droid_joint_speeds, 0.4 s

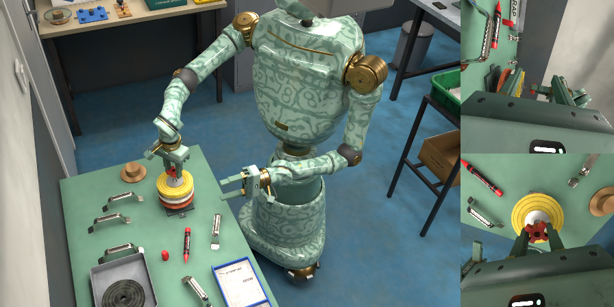R joints 73 16 -58 64 102 -126 76, 585 -144 164, 2 0 -100, 11 -99 0, 35. L joints 8 6 -26 102 24 -14 80, 536 33 152, 87 -50 0, 0 0 100, 60. Torso joints 373. Base. Camera 1263 638 1220, -57 -45 -69, -62 78 0

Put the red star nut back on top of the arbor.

[-0.02, -0.01, 0.00, -0.02, -0.04, 0.04, -0.03, 0.77, 0.00, 0.00, 0.00, 0.00, 0.00, 0.00, 0.00, 0.45, 0.000, 0.000, 0.000, 0.000]
